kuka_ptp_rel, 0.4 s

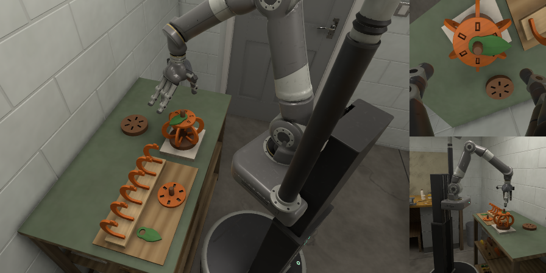R joints -8 16 4 111 -18 62 -95, 533 94 273, 0 0 -100, -1 100 0, 137, tips 0 -82 177, 30 121 160, 0 79 179, -30 121 160. Torso joints 860. Base. Camera -196 623 971, 50 -48 -72, -66 -75 4

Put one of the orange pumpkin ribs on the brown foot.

PTP_REL {A1 -6.74, A2 -2.56, A3 4.45, A4 4.57, A5 0.17, A6 -4.60, A7 7.49}
GRIP(110.7)
SET_thumb({thumb_x 0.0, thumb_y 8.0, thumb_z 0.3})
SET_middle({middle_x 0.0, middle_y -15.8, middle_z 0.0})
